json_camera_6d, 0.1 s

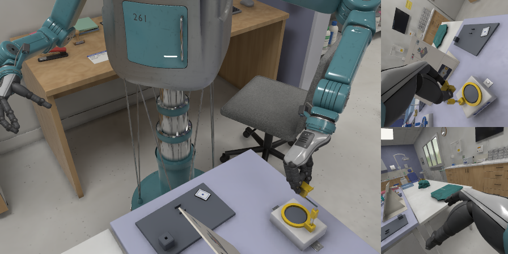R -433 -32 955, 74 67 6, -41 52 -75, 96, tips 15 -12 123, 21 106 124, 4 106 125. L 262 141 829, 18 92 35, 82 -34 47, 2, tips 16 -34 124, 16 -58 126, 7 -45 62. Base. Camera 1594, -1 -78 -63
{"right": {"position": [-0.433, -0.032, 0.955], "rotation": [0.530, -0.528, -0.664, -0.412, 0.524, -0.746], "gripper": 0.096, "thumb": [0.015, -0.012, 0.123], "index": [0.021, 0.106, 0.124], "middle": [0.004, 0.106, 0.125]}, "left": {"position": [0.262, 0.141, 0.829], "rotation": [-0.551, -0.206, 0.809, 0.815, -0.340, 0.470], "gripper": 0.002, "thumb": [0.016, -0.034, 0.124], "index": [0.016, -0.058, 0.126], "middle": [0.007, -0.045, 0.062]}, "base": [0.000, 0.000, 0.000]}

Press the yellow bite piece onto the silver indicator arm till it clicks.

{"right": {"position": [-0.432, -0.032, 0.955], "rotation": [0.530, -0.528, -0.664, -0.412, 0.524, -0.746], "gripper": 0.096, "thumb": [0.015, -0.012, 0.123], "index": [0.021, 0.106, 0.124], "middle": [0.004, 0.106, 0.125]}, "left": {"position": [0.262, 0.141, 0.829], "rotation": [-0.551, -0.205, 0.809, 0.815, -0.340, 0.469], "gripper": 0.000, "thumb": [0.018, -0.053, 0.117], "index": [0.019, -0.038, 0.117], "middle": [0.007, -0.045, 0.063]}, "base": [0.000, 0.000, 0.000]}
